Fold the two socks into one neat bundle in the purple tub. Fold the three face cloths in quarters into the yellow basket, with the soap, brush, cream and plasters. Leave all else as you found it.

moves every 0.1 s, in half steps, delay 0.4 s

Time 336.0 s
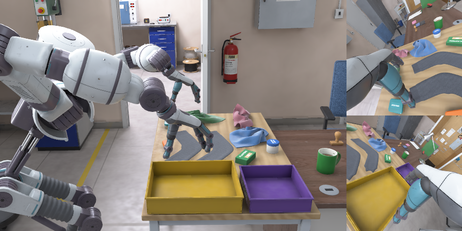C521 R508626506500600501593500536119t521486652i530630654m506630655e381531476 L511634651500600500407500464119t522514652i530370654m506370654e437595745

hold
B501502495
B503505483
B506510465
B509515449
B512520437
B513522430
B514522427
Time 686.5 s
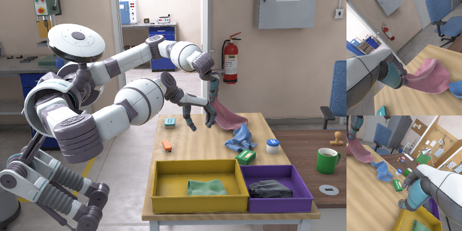C521 R526633576520598505595479523042t521527653i530589655m506589654e432593466 L549639677502600507468507406000t520453654i531436655m506436655e475580741

L491506495499498502500e502498496
L491506495499496502500e502498496
L491506495e500492496
L492508494500498500500e499492497
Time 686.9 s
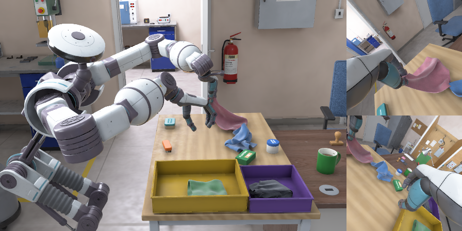C521 R526633576520598505595479523042t521527653i530589655m506589654e432593466 L547640676502600507469507405000t520453654i531437655m506436655e475578741

L492506494498498499500e498494499
L491506495498496499500e500492496
L491506495500496500500
L491504495
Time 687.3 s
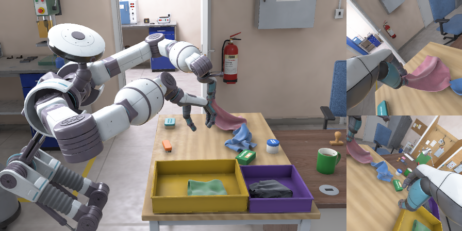C521 R526633576520598505595479523042t521527653i530589655m506589654e432593466 L545642674502600506471507405000t520453654i531437655m506436655e475577740

L489506495500498500500e499494497
L491506495e501492494
L492506494499496502500e501492494
L492508494e501492494
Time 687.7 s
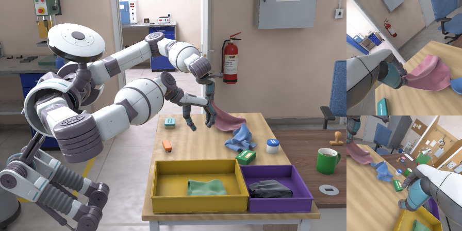C521 R526633576520598505595479523042t521527653i530589655m506589654e432593466 L544643674502600506473506404000t520453654i531437655m506436655e475576739

L491508495e500492496
L491506495500498500500e499492497
L491506495500496500500e502498496
L491508495500496500500e500494496
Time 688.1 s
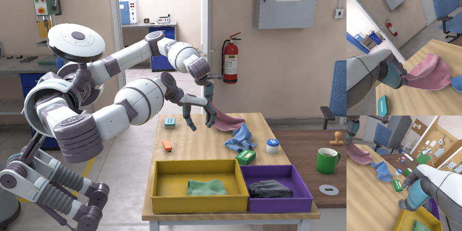C521 R525633576520598505595479523042t521527653i530589655m506589654e432593466 L542644673501600506475506403000t520453654i531437655m506436655e475574738

L491506495
L491506495500498500500
L491506495500498500500e500492496
L491508495500496500500e500490496
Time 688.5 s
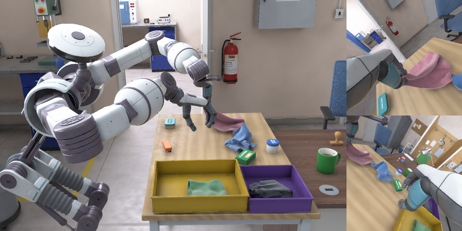C521 R526633576520598505595479523042t521527653i530589655m506589654e432593466 L540645672501600506477506403000t520453654i531437655m506436655e475573737

L491506495e500492496
L491508495499498502500e500494496
L493508496499498502500e500494496
L491506495498496499500e500494496
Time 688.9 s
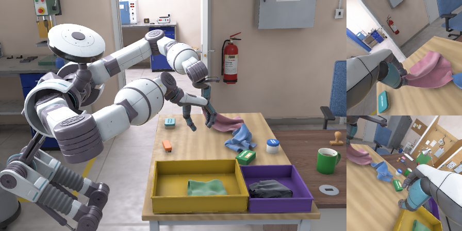C521 R526633576520598505595479523042t521527653i530589655m506589654e432593466 L538647671502600506479506402000t520453654i531437655m506436655e475572736

L491506495e500494496
L491506495500498500500e500494496
L491506495499496502500e501494494
L491508495e501494494
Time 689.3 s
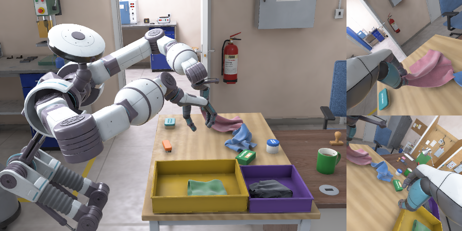C521 R526633576520598505595479523042t521527653i530589655m506589654e432593466 L537648670501600505480505402000t520453654i531437655m506436655e475571736

L493508496e500494496
L493508496500498500500e499492497
L491508495500496500500
L491508495500496500500
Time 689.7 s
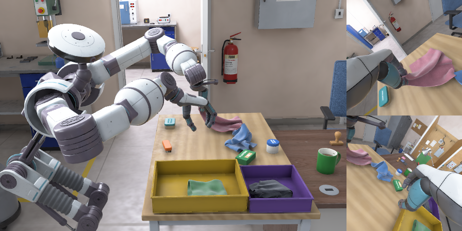C521 R526633576520598505595479523042t521527653i530589655m506589654e432593466 L535650669501600505482505402000t520453654i531437655m506436655e475569735

L491508495
L493508496498498499500
L491508495498496499500
L490508497
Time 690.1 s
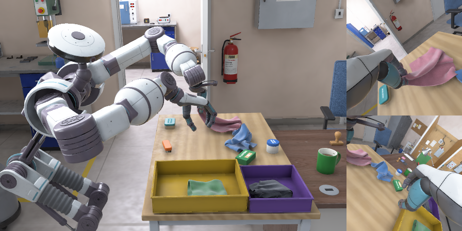C521 R526633576520598505595479523042t521527653i530589655m506589654e432593466 L533652668501600505485505401000t520453654i531437655m506436655e475569734

L491508495499496502500
L493508496
L493508496
L493508496500498500500
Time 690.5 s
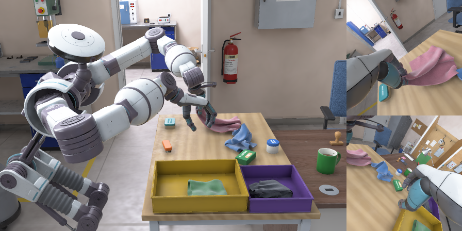C521 R526633576520598505595479523042t521527653i530589655m506589654e432593466 L531653667501600504486504401000t520453654i531437655m506436655e476570734

L491508495500496500500
L491508495500496500500
L491508495
L493508496498498499500
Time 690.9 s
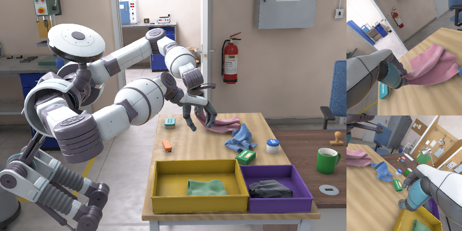C521 R526633576520598505595479523042t521527653i530589655m506589654e432593466 L530655666501600504488504401000t520453654i531437655m506436655e476571733

L493508496498496499500
L492508498
L491508495499496502500
L493508496
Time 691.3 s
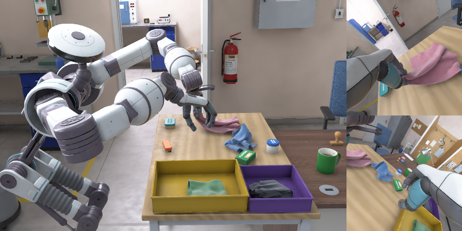C521 R526633576520598505595479523042t521527653i530589655m506589654e432593466 L528657665501600503490503401000t520453654i531437655m506436655e477571733

L493508496500498500500
L492508498500498500500
L491508495500496500500
L491508495
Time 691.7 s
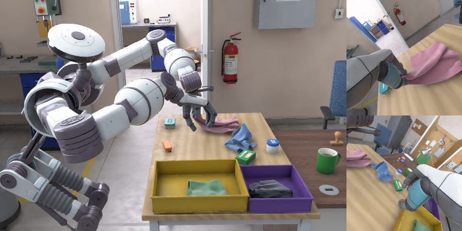C521 R526633576520598505595479523042t521527653i530589655m506589654e432593466 L526658665500600503492503400000t520453654i531437655m506436655e477573733

L491508495500498500500
L492508498497498501500
L493508496497496501500e500494496
L493510496e501494494
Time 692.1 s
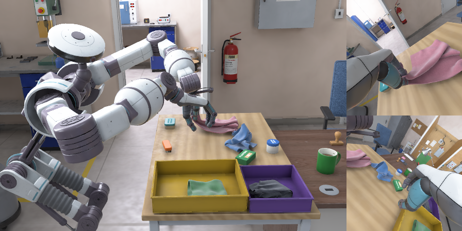C521 R526633576520598505595479523042t521527653i530589655m506589654e432593466 L525660664501600503494503400000t520453654i531437655m506436655e478573733

L493508496500498500500e502494492
L492508498500496500500e501494494
L492506498e501494494
L492510498e501494494
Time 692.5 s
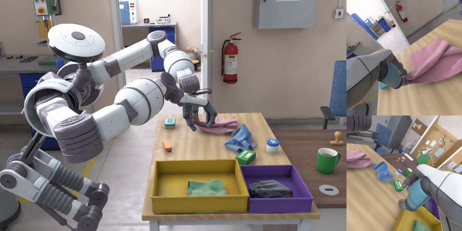C521 R526633576520598505595479523042t521527653i530589655m506589654e432593466 L523662663500600502496502400000t520453654i531437655m506436655e478573732

L493510496500498500500e502494492
L493510496500496500500e501492494
L491508495e501494494
L493508496499498502500e502500496
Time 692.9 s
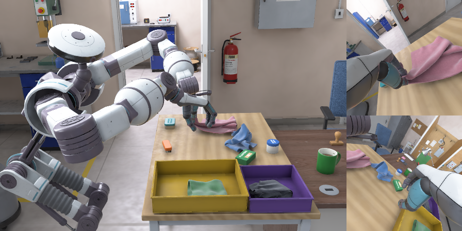C521 R526633576520598505595479523042t521527653i530589655m506589654e432593466 L521663663500600502498502400000t520453654i531437655m506436655e478572731

L492508498497496501500e501502498
L492508498
L492510498500498500500
L493510496500498500500
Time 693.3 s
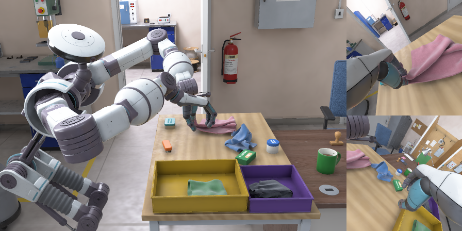C521 R526633576520598505595479523042t521527653i530589655m506589654e432593466 L520665662500600502500502400000t520453654i531437655m506436655e479571730

L493510496500496500500
L493510496
L493510496500498500500
L493508496498498499500
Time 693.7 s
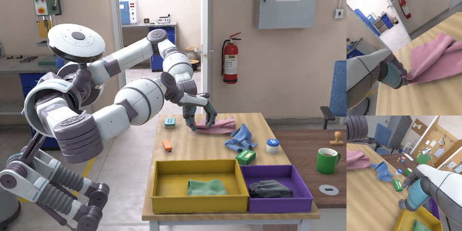C521 R526633576520598505595479523042t521527653i530589655m506589654e432593466 L518667662500600501502501400000t520453654i531437655m506436655e479572729

L492508498498496499500
L492508498
L494508499499498502500
L496506498
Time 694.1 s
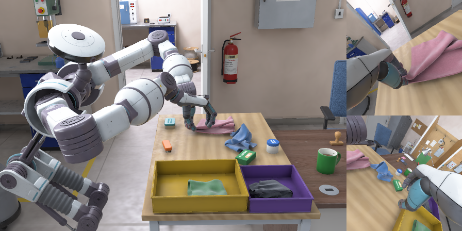C521 R526633576520598505595479523042t521527653i530589655m506589654e432593466 L517669661501600501504501400000t520453654i531437655m506436655e480573729

L498502499500498500500
hold
hold
hold
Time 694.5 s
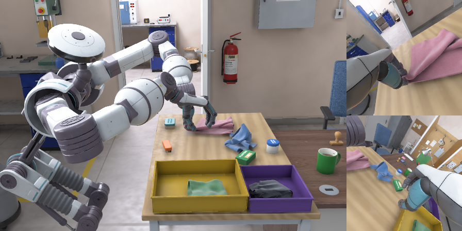C521 R526633576520598505595479523042t521527653i530589655m506589654e432593466 L515671660500600500506500400000t520453654i531437655m506436655e480574729

hold
hold
hold
hold
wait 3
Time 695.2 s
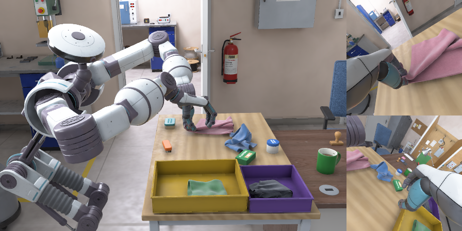C521 R526633576520598505595479523042t521527653i530589655m506589654e432593466 L515670660500600500506500400000t520453654i531437655m506436655e480574729

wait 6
Lt504474490i498516493m501506496
Lt503493496i499498499m500493499
Lt502515500i500482501m500484500
Lt502521500i500478500m500479500
Lt502524500i500478499m500481500
